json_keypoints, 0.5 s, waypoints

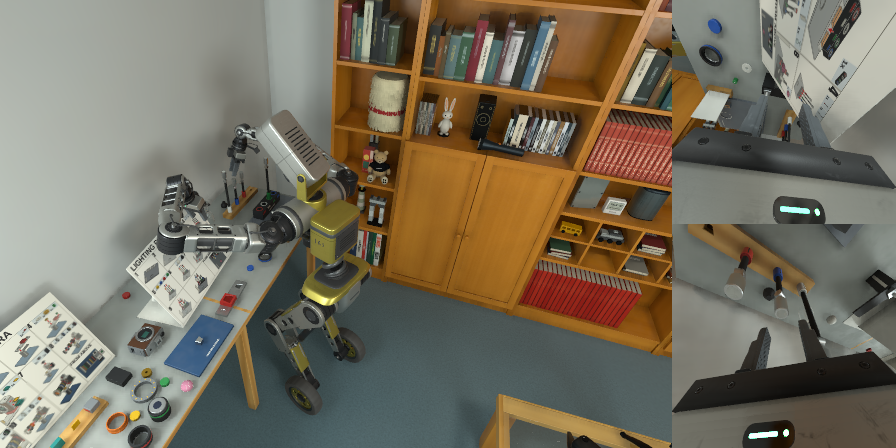R 642 -120 216, 15 31 -94, -90 45 0, 40. L 442 224 244, 11 -33 -94, 95 32 0, 45. Base. Camera -739 913 1227, 46 -63 -62, -79 -61 3
{"right": {"points": [624.4, -157.4, 329.0, 669.3, -133.9, 216.2, 615.5, -107.1, 216.4]}, "left": {"points": [429.0, 263.7, 356.9, 473.2, 234.6, 244.4, 411.7, 213.9, 244.3]}, "base": [0.0, 0.0, 0.000]}

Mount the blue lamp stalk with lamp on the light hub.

{"right": {"points": [625.5, -156.6, 272.1, 670.6, -133.1, 159.4, 616.8, -106.3, 159.5]}, "left": {"points": [428.9, 264.0, 356.7, 473.1, 234.9, 244.2, 411.6, 214.2, 244.1]}, "base": [0.0, 0.1, 0.000]}
